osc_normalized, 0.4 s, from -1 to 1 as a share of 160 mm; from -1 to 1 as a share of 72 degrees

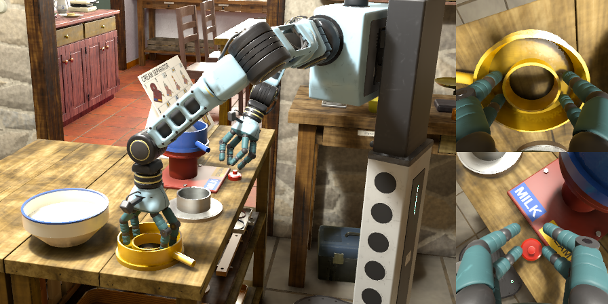R 343 120 60, 13 53 -84, 97 -24 1, 28, tips 18 -23 131, 19 22 131, -19 22 131, -19 -22 131. L 246 593 32, 0 0 -100, 99 12 0, 79, tips 19 48 131, 19 -47 131, -19 -47 131, -19 48 131. Base. Camera -511 1436 631, 52 -79 -33, -83 -56 2

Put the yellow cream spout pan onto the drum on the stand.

[0.000, 0.000, 0.000, 0.000, 0.000, 0.000, 0.49, 0.000, 0.000, 0.000, 0.000, 0.000, 0.000, 0.000, 0.000, 0.000, 0.000, 0.000, 0.000, 0.002, 0.002, -0.006, 0.000, 0.000, 0.000, -0.18, 0.000, -0.030, 0.000, 0.000, 0.034, 0.000, 0.000, 0.034, 0.000, 0.000, -0.027, 0.000, 0.000, 0.000, 0.000]
